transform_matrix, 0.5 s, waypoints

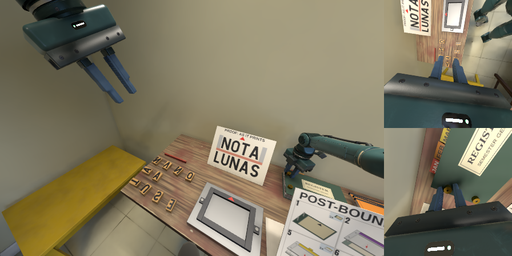R 534 -503 52, 0 0 -100, -99 -13 0, 25. L 379 133 513, 16 -33 -93, -75 57 -33, 24. Base. Camera 119 -2 591, 84 -2 -54, -2 -100 0
right matrix: 0.131 -0.991 0.002 0.534 -0.991 -0.131 0.002 -0.503 -0.001 -0.002 -1.000 0.052; gripper: 0.025
left matrix: -0.636 -0.754 0.161 0.379 -0.756 0.568 -0.327 0.133 0.155 -0.330 -0.931 0.513; gripper: 0.024
base: 0.000 0.000 0.000

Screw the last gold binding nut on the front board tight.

right matrix: 0.126 -0.992 0.002 0.534 -0.992 -0.126 0.000 -0.504 0.000 -0.002 -1.000 0.051; gripper: 0.000
left matrix: -0.635 -0.757 0.154 0.379 -0.756 0.567 -0.327 0.133 0.160 -0.324 -0.932 0.513
